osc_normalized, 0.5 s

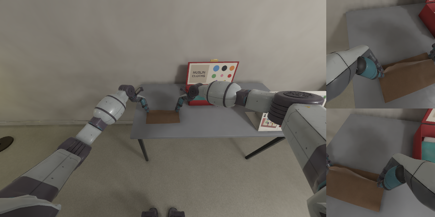R 739 -117 41, -42 43 -80, 89 0 -46, 0, tips 19 46 154, 27 61 154, 9 56 78. L 732 132 41, -41 -45 -79, -88 -1 47, 0, tips 20 -51 154, 25 -67 156, 9 -56 81. Base. Head 0 48. Camera 127 0 732, 67 0 -74, 0 -100 0

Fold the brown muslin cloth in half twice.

[0.061, -0.006, -0.074, -0.004, 0.162, 0.006, 0.99, 0.000, 0.000, 0.000, 0.000, 0.000, 0.000, 0.000, 0.000, 0.000, 0.044, -0.009, -0.080, -0.008, 0.158, 0.000, 0.99, 0.000, 0.000, 0.000, 0.000, 0.000, 0.000, 0.000, 0.000, 0.000, 0.000, 0.000, 0.000, 0.000, 0.000]
